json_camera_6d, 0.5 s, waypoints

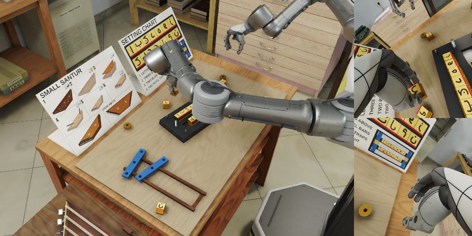R 269 -326 1598, 1 71 70, -68 -51 53, 40, tips 14 23 134, 26 79 135, 7 79 135, -11 43 71. L -8 -127 1437, -1 71 70, -50 61 -62, 20, tips 16 -32 134, 25 -69 135, 6 -68 135, -11 -46 61. Base. Camera 1843, 0 -72 -70
{"right": {"position": [0.269, -0.326, 1.598], "rotation": [-0.733, 0.479, -0.483, -0.680, -0.510, 0.526], "gripper": 0.040, "thumb": [0.014, 0.023, 0.134], "index": [0.026, 0.079, 0.135], "middle": [0.007, 0.079, 0.135], "ring": [-0.011, 0.043, 0.071]}, "left": {"position": [-0.008, -0.127, 1.437], "rotation": [0.865, 0.358, -0.353, -0.502, 0.606, -0.616], "gripper": 0.020, "thumb": [0.016, -0.032, 0.134], "index": [0.025, -0.069, 0.135], "middle": [0.006, -0.068, 0.135], "ring": [-0.011, -0.046, 0.061]}, "base": [0.000, 0.000, 0.000]}

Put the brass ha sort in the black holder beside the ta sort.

{"right": {"position": [0.269, -0.326, 1.598], "rotation": [-0.733, 0.480, -0.482, -0.680, -0.511, 0.525], "gripper": 0.041, "thumb": [0.014, 0.023, 0.134], "index": [0.026, 0.079, 0.135], "middle": [0.007, 0.079, 0.135], "ring": [-0.011, 0.043, 0.071]}, "left": {"position": [0.013, -0.082, 1.393], "rotation": [0.246, 0.676, -0.695, -0.969, 0.180, -0.169], "gripper": 0.006, "thumb": [0.016, -0.053, 0.127], "index": [0.024, -0.058, 0.132], "middle": [0.006, -0.058, 0.131], "ring": [-0.012, -0.047, 0.060]}, "base": [0.000, 0.000, 0.000]}
